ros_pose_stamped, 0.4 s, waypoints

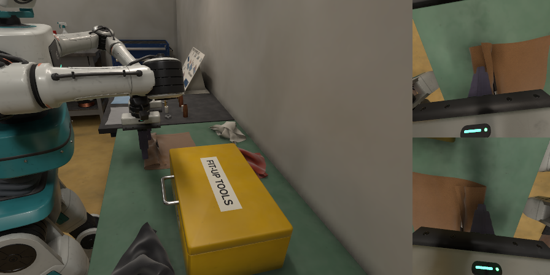R 353 25 27, 0 0 -100, -98 21 0, 0. L 400 169 27, 0 0 -100, 98 -21 0, 0. Base. Camera 215 -765 511, 40 79 -46, 90 -43 3
right_pose: {position: {x: 0.3529, y: 0.0254, z: 0.0275}, orientation: {x: 0.629, y: -0.777, z: 0.002, w: 0.001}}
right_gripper: {position: 0.0000}
left_pose: {position: {x: 0.4004, y: 0.1687, z: 0.0274}, orientation: {x: 0.776, y: 0.630, z: 0.002, w: 0.000}}
left_gripper: {position: 0.0000}
base: {forward: 0.0000, left: 0.0000, turn_left: 0.000}

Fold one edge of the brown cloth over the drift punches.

right_pose: {position: {x: 0.3662, y: 0.0229, z: 0.0265}, orientation: {x: 0.629, y: -0.777, z: 0.002, w: 0.002}}
right_gripper: {position: 0.0001}
left_pose: {position: {x: 0.4131, y: 0.1659, z: 0.0265}, orientation: {x: 0.776, y: 0.630, z: 0.002, w: 0.000}}
left_gripper: {position: 0.0004}
